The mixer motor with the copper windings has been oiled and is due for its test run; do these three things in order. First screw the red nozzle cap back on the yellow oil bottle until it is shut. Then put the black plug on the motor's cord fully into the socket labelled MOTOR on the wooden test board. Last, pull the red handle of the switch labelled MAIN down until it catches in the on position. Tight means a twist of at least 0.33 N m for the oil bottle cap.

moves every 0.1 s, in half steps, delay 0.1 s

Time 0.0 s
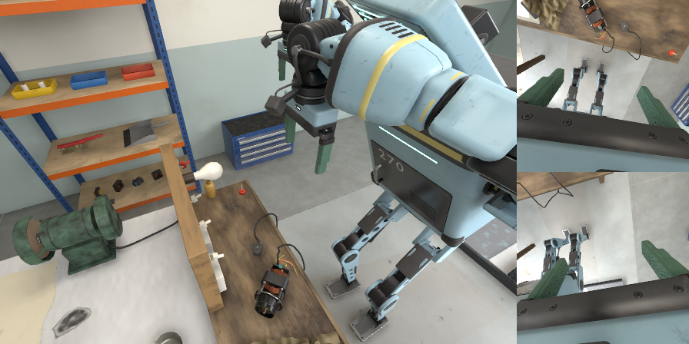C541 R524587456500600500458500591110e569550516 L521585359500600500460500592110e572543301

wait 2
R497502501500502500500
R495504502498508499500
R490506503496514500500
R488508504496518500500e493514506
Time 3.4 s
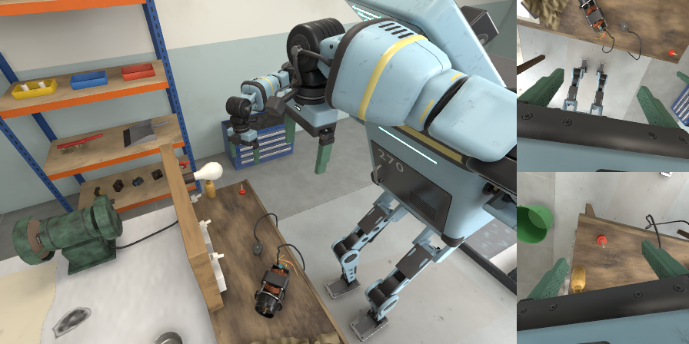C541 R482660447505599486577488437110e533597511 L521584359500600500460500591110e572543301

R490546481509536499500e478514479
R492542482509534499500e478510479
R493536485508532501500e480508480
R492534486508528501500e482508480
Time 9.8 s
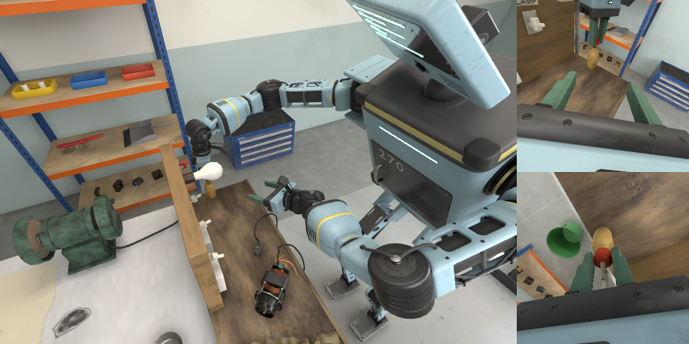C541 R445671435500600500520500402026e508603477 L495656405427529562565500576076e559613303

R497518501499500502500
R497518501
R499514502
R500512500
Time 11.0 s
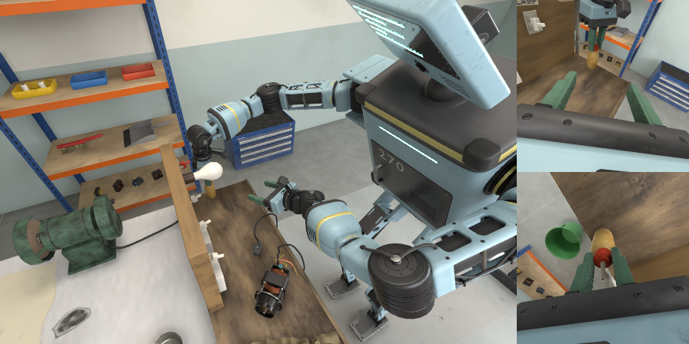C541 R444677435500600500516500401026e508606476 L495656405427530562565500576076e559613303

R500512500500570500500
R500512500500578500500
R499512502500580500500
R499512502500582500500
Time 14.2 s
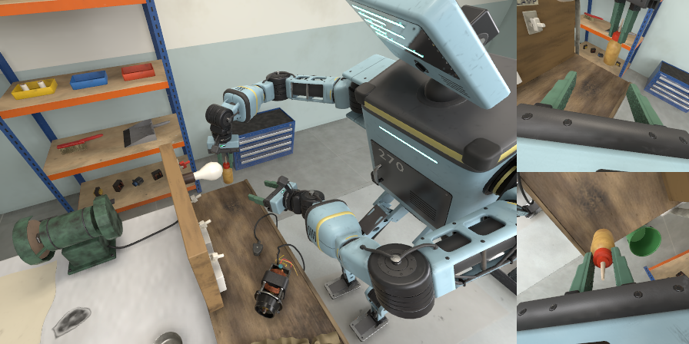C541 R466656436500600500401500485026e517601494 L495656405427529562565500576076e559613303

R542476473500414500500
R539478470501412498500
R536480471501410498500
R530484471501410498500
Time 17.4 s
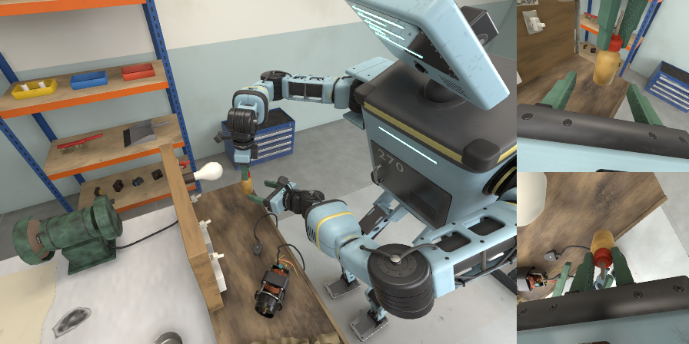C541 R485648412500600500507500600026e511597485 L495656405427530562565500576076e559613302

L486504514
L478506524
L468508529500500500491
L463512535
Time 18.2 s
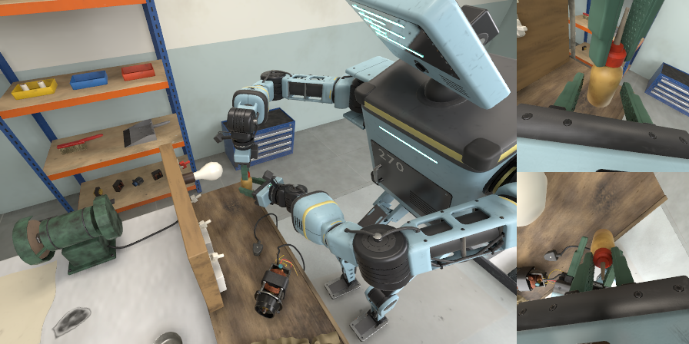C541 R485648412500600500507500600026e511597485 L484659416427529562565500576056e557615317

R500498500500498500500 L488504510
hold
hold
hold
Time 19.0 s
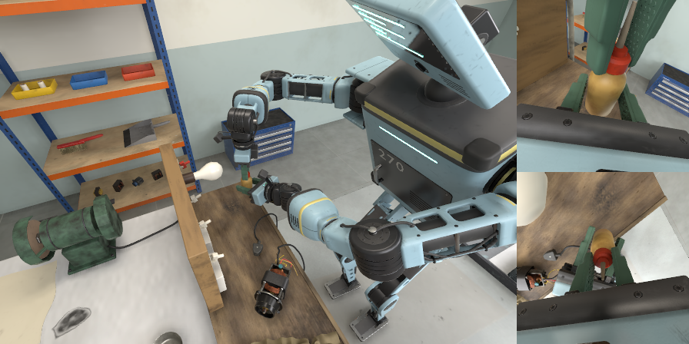C541 R485648412500600500506500600026e511597485 L481660418427529562565500576041e556617321

hold
hold
hold
hold
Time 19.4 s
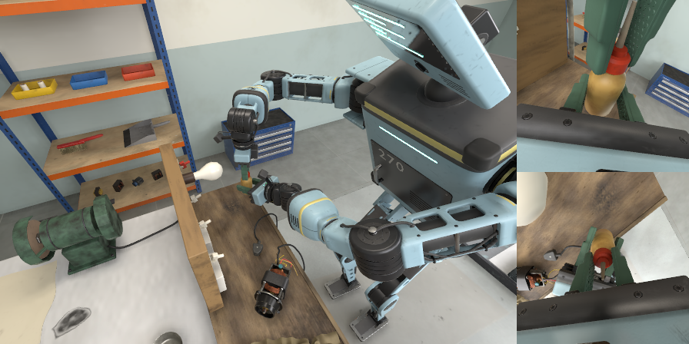C541 R485648412500600500506500600026e511597485 L481660418427529562565500576040e557617321

R500500500500522500500
R500500500500546500500
R500500500500570500500
R500500500500590500500
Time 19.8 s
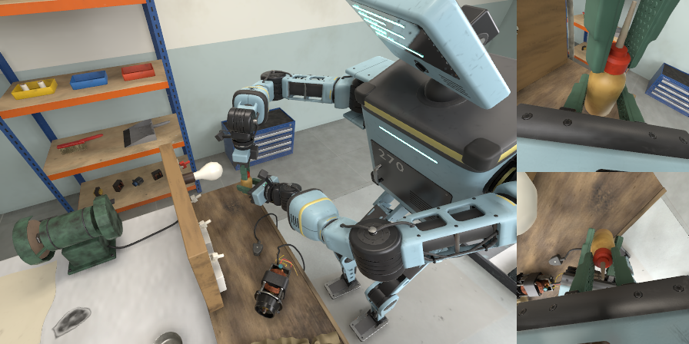C541 R485648412500600500523500597026e511597485 L481660418427529562565499576040e557617321

R500500500500600500500
R500498500500600500500e500500500
R500500500500600500500
R500500500500600500500
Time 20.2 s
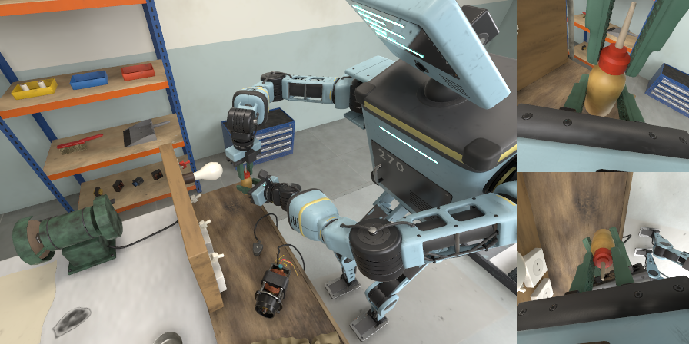C541 R485648413500600500581500559026e511598485 L481660418427530562565499576040e556617321

R500500500498602499500
R500498500500602500500e499496502
R501498498500600500500
R501498498499602502500
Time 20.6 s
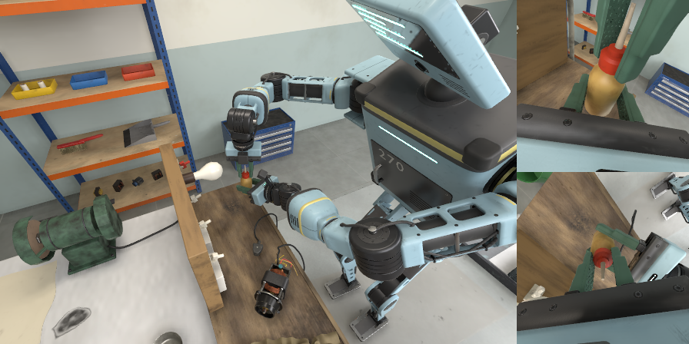C541 R485648413500600500599500488026e511598485 L481660418427530562565499576040e556616321

R498498499497602501500
R498498499498600499500
R498498499500600500500 L502500501499500502500
R498498499499602502500e500496500
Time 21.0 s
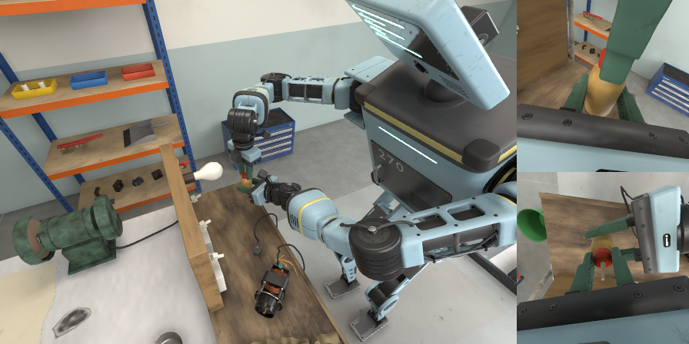C541 R485648413500600500563500423026e511599485 L481660418427530562565499576040e556616321

R498498499499602502500
R498498499499602502500
R498498499498600499500 L502502501
R497498501497600501500
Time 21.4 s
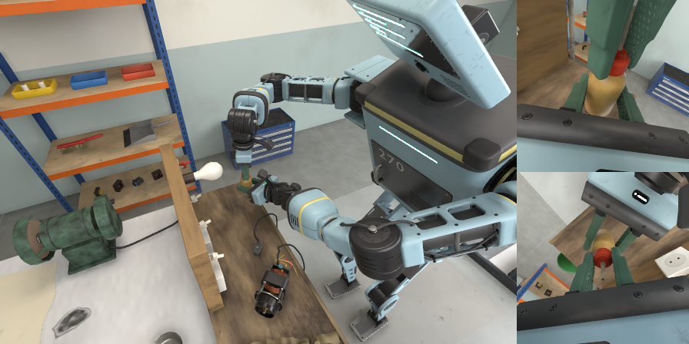C541 R485648412500600500493500400026e511599485 L481660418427530562565500576040e556616321

R497498501499602502500
R498496499500600500500e499494502
R498498499500584500500
R498498499499560502500
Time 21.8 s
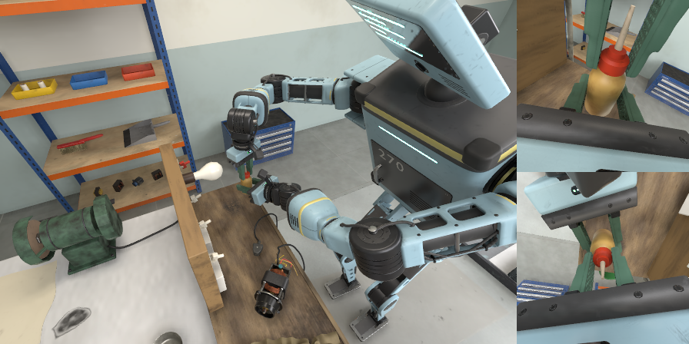C541 R485648413500600500427500431027e511600485 L481660419428530563566500575040e556617321

R500498500499534502500
R500498500500514500500
hold
R498496499
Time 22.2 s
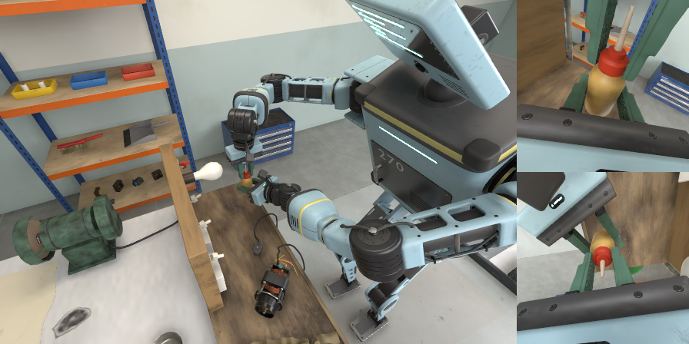C541 R485648413500600500412500453026e511600485 L481660418428530563566500575041e556617321

hold
hold
L501502498499498502510
L501502496499498502503
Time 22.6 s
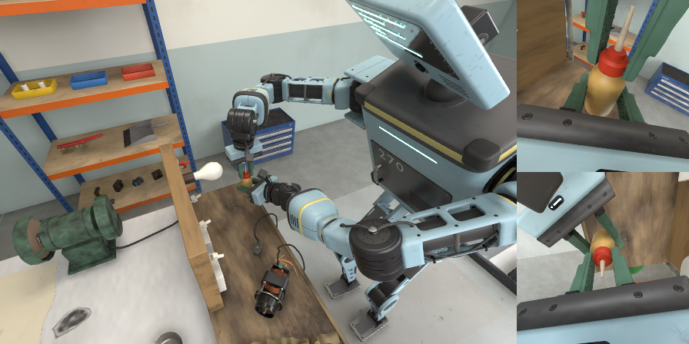C541 R485648413500600500412500453026e511600485 L481660418428530563566500575040e556617321

L504500495500496500523
R496502505 L513494488
R490502511500502500500 L524490477501496496519
R482500525500506500500 L526492465505492491500
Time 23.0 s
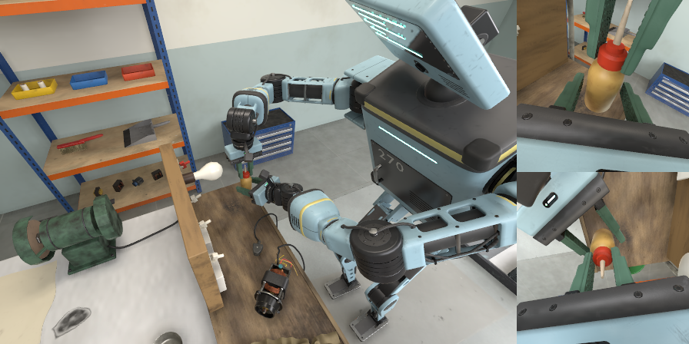C541 R484648413500600500411500454026e511599485 L482660417427530562565500576063e556616319

R475500538500510500500 L526498458509486482500e502480460
R470504553500518500500 L520506456513478471500e499474468
R466508564499526502500 L511512453519470460497e501480475
R460516562499530502500 L505520453521466455500e501482481
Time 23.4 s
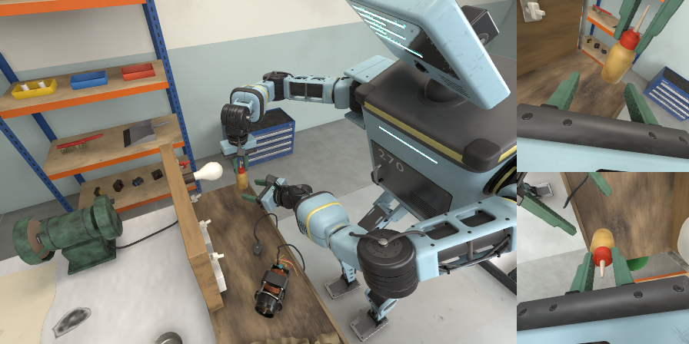C541 R478649422500600500407500464026e515599492 L488660407425538554552483584064e557612309

R453524551500532500500 L502522454522464453500e499480487
R444540535500530500500 L502524454523464449500
R435548519500528500500 L501524456523464449497
R433554509500526500500 L501522456523462451500
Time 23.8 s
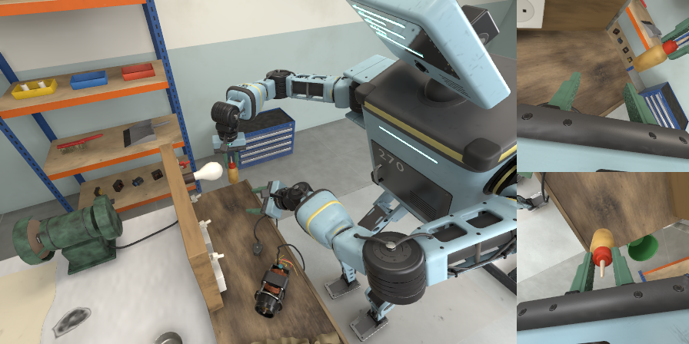C541 R469654432500600500401500484026e516600493 L489664398429555544522458588064e557609307

R432558505499524502500 L504522455523462451500e500486487
R441558504501520503500 L508522456523464451500e500484487
R452554502502516501500 L507522458523464451497
R466546500499512502500 L507522458523464449500
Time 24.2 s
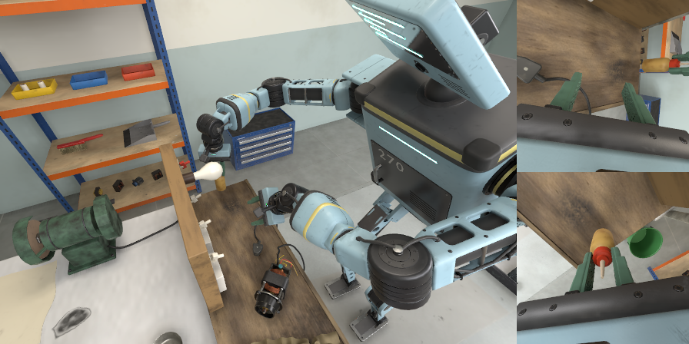C541 R455667433500600500400500502026e512605485 L489669389442573536479444580061e557607304

R478540501499508502500 L507522458523464449500
R491530501 L508520460523462451500
R498520499 L510520461523462451497e505514493
R501512498 L508518460523464449500e507514494
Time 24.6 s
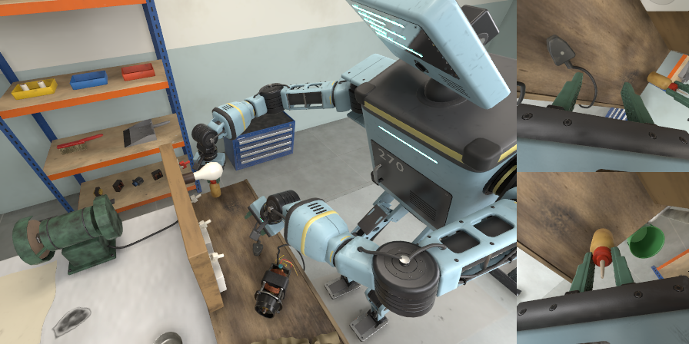C541 R450675434500600500400500509026e510608481 L490673380462585536438448558058e559609301

R501506498 L508516460523464449500
L508516462523464451500
R500500500 L509516465522464453497
L507514469520466456500
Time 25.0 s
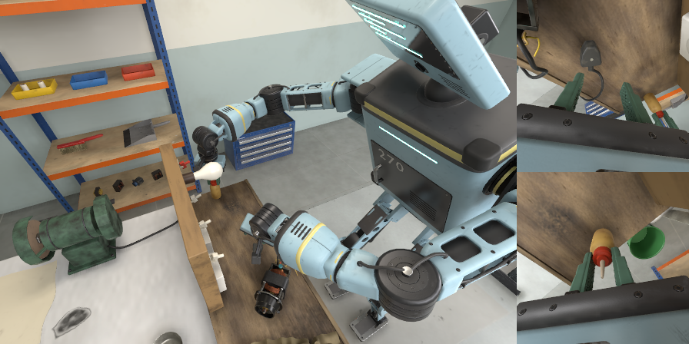C541 R450677434500600500400500509026e510609480 L492677370488588545407474526052e561614300

L506510472518472462500
L503506480512480473500
L502506488506488483500
L500502496503494492500
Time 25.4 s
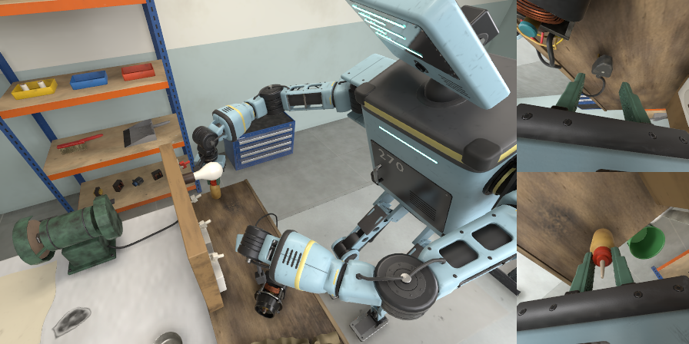C541 R450677434500600500400500509026e510609480 L493679365500584554400497506052e561617302

hold
L500500500
hold
L500502500
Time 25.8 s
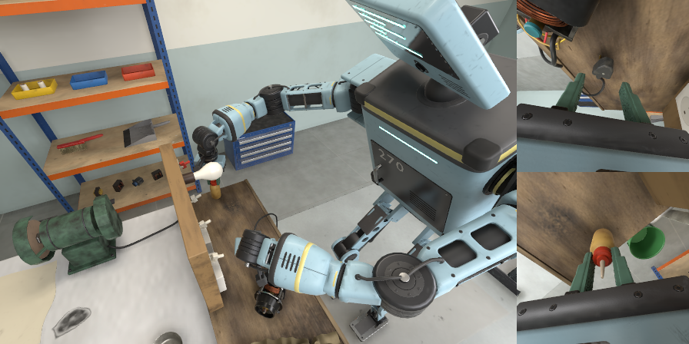C541 R450677434500600500400500508026e510609480 L493680364501584554400499504052e561618302

R500500500 L501506503
L500512506
R500502500 L500520511498502499500
R500504500500500500510 L503526516
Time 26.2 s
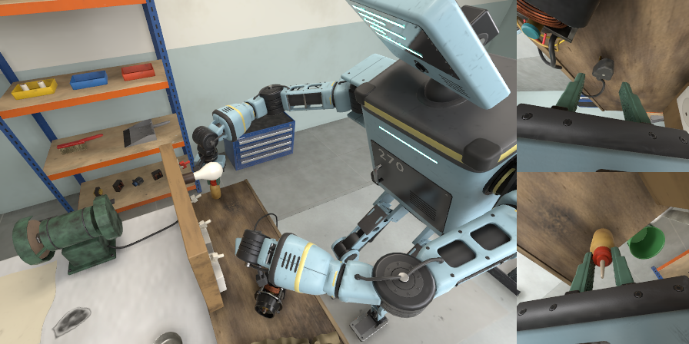C541 R450677434500600500400500508026e510609480 L493682365501584554400499505052e561619304

R500500500500500500503 L503530520498502499500
R500494500500500500516 L502530518
R500476500 L501526515498500499500
R500460500 L500520511498500499500
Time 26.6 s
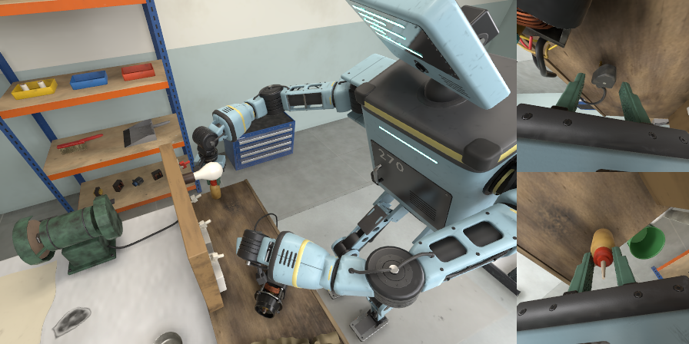C541 R450677434500600500400500508033e510609480 L494687369503585553400499506052e560621308

R500448500 L501512509
R500444500 L500508504
R500454500
R500468500
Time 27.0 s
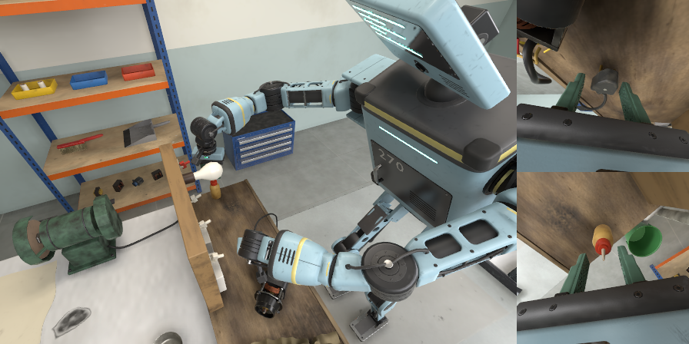C541 R450667434499600500400499508044e510605482 L494690371503585553400500506052e560622311

R500484500
R500494500
L500500500
hold
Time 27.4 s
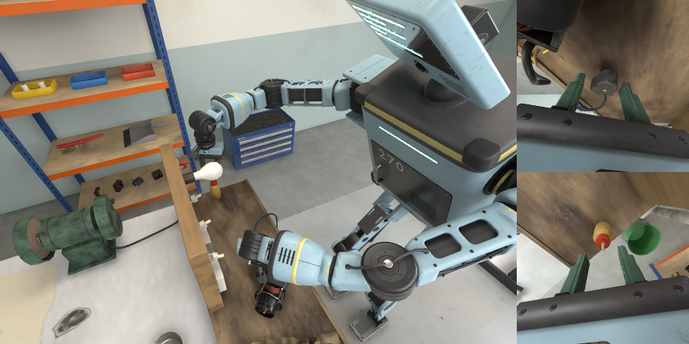C541 R450662434499600500400500509044e510604482 L494690371503585553400500506052e560623311

L500500500500500500460
L500500500500500500460
L500500500500500500460
L500500500500500500465
hold
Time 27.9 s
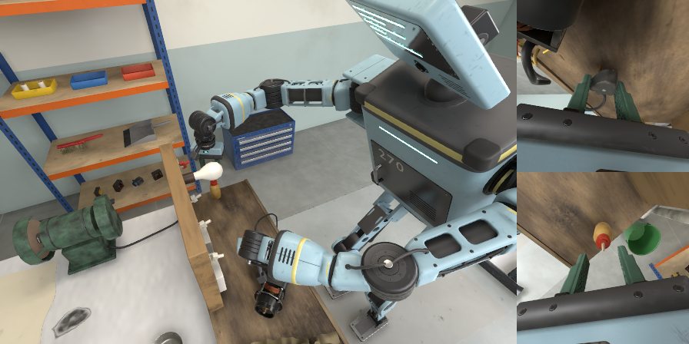C541 R450662434500600500400500508044e510604482 L494690371503585553400500506034e560623311

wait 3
R501496498496502500500 L500492496
R501488498491504501496 L499484491e497484486
R500478500483506505500 L497474484494504504500
R499472497476508506496 L497470480488508508500
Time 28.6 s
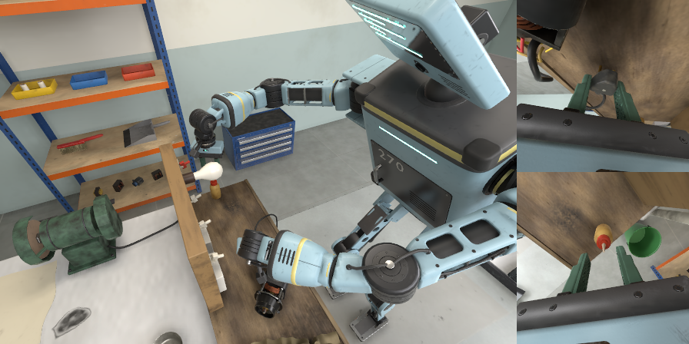C541 R450661433499600495401499510040e511603483 L494688369503585552400499506034e560621310

R501464496470508506500 L495472475479512516500
R500458496466510506496 L491478471470518523500
R500456496463512508500 L489486472461524530500
R500454496463512508496 L488494474454528536500
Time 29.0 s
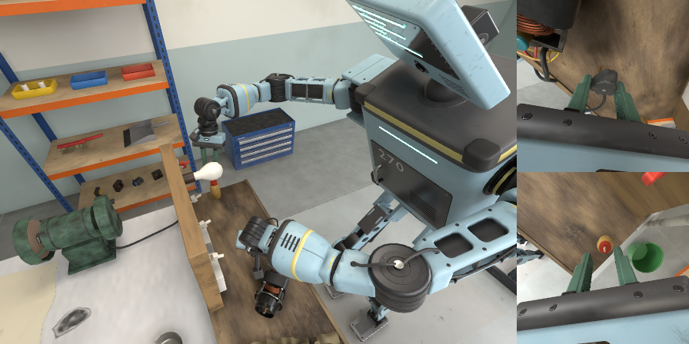C541 R449652432492596473402497518032e516602492 L492683364494593536403487519034e559614304

R499454497463512508500 L486496475452530538500
R499454497462512510496 L483494477451530540500e488454504
R500454496464510510500 L483492477451528540500e488456508
R499452497465510508496 L483492477451528540500e489462513
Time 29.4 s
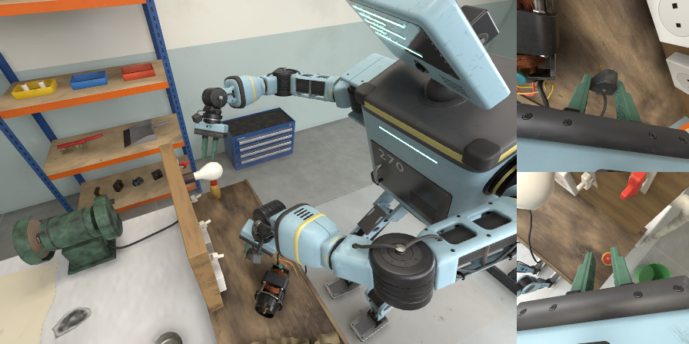C541 R449642432483584449404497528024e523600501 L489682359471595506417471547034e557605303

R499456497468510505500 L483490477452530538500
R499464497473508505500 L484488479452530538500
R500474500479506505500 L482488480452528538500
R500484500488504504500 L481490482452528538500
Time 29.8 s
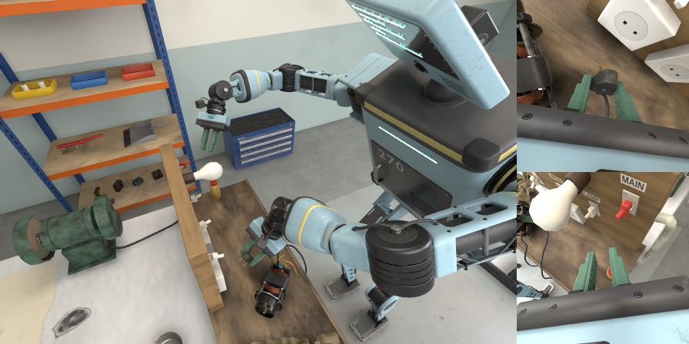C541 R449633431475570433406500535020e529598507 L486680354443581484439472574034e555599306

R500492500493502502500 L478492483460524532500e497512514
L475496482469518525500e502524505
R500500500500500500500 L471504481479512518500e504532500
L470508483488508510500e505534498
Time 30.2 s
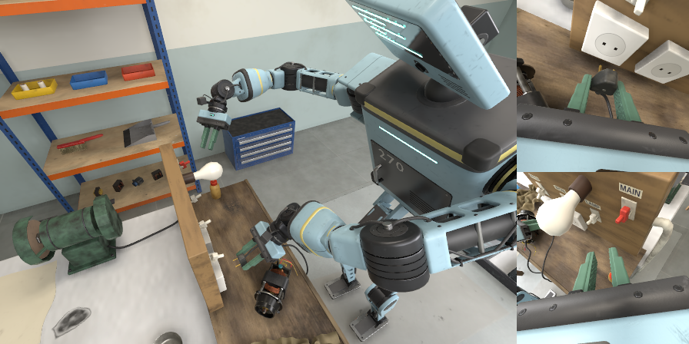C541 R449632431473567431407500536020e531598509 L480679350423559475458483589034e555602309

L477508487494502504500e505526498
L484504492e504512501
L493504495e501504503
hold
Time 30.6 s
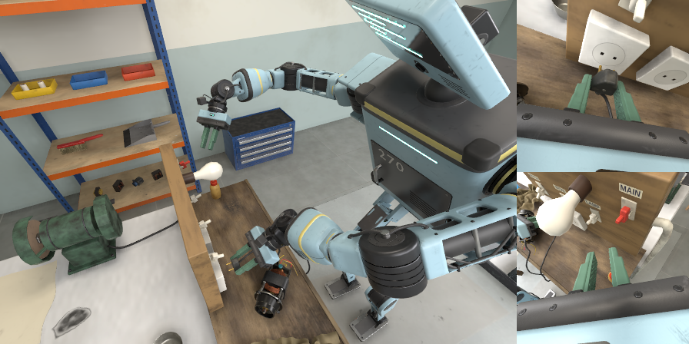C541 R449632431473567431407500536020e531598509 L476681348422557475460484590034e556606308

hold
hold
hold
hold
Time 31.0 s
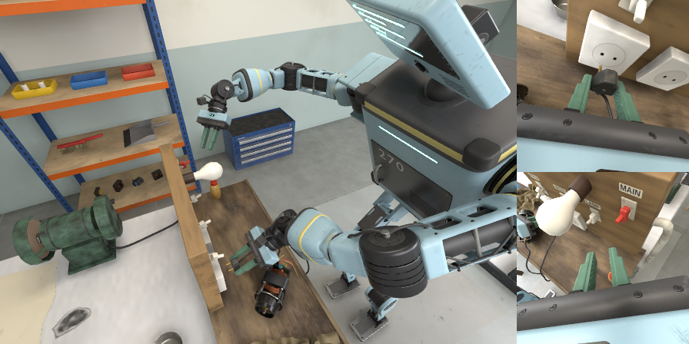C541 R449632431473567431407500536020e531598509 L476681348422557475460484590034e556606309

hold
hold
hold
L496500499
L492500497499500502500
